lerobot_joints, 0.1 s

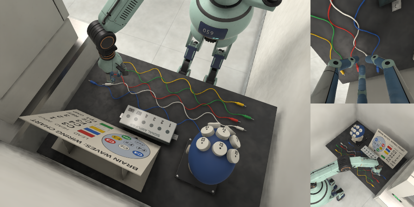R joints 30 52 70 2 51 18, 521 -326 86, -1 -3 -100, 65 -76 2, 19, tips 0 -17 146, 15 8 146, -15 8 147. Torso joints 287. Base. Camera 897 37 839, -39 -17 -91, -39 92 -1
{"j1.pos": 30.3, "j2.pos": 51.5, "j3.pos": 70.4, "j4.pos": 2.1, "j5.pos": 51.4, "j6.pos": 17.9, "grip.pos": 13, "thumb_x.pos": 0.0, "thumb_y.pos": -17.4, "thumb_z.pos": 146.4, "index_x.pos": 15.1, "index_y.pos": 8.5, "index_z.pos": 146.3, "middle_x.pos": -15.3, "middle_y.pos": 8.5, "middle_z.pos": 146.6, "t1.pos": 286.7, "forward.pos": 0.0, "left.pos": 0.0, "turn_left.pos": 0.0}

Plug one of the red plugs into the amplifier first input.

{"j1.pos": 28.9, "j2.pos": 51.2, "j3.pos": 70.9, "j4.pos": -4.0, "j5.pos": 52.0, "j6.pos": 7.5, "grip.pos": 13, "thumb_x.pos": 0.0, "thumb_y.pos": -17.6, "thumb_z.pos": 146.4, "index_x.pos": 14.9, "index_y.pos": 8.6, "index_z.pos": 146.1, "middle_x.pos": -15.5, "middle_y.pos": 8.7, "middle_z.pos": 146.7, "t1.pos": 286.7, "forward.pos": -0.1, "left.pos": -0.1, "turn_left.pos": 0.0}
